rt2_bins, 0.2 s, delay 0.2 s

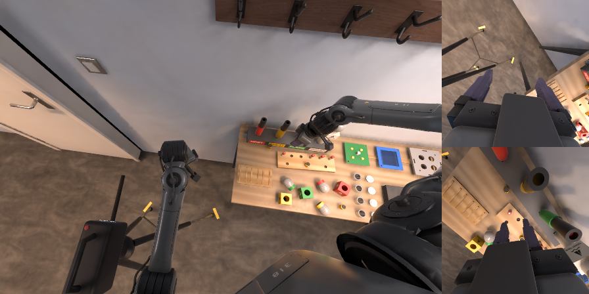R 311 -503 178, 14 5 -99, 37 -93 0, 32. L 462 -11 241, 12 0 -99, 0 -100 0, 94. Base. Camera 208 -29 967, 31 -19 -93, -53 -85 0

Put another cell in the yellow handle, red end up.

0 127 134 103 128 128 123 168 128 128 128 128 128 128 0 128 128 128
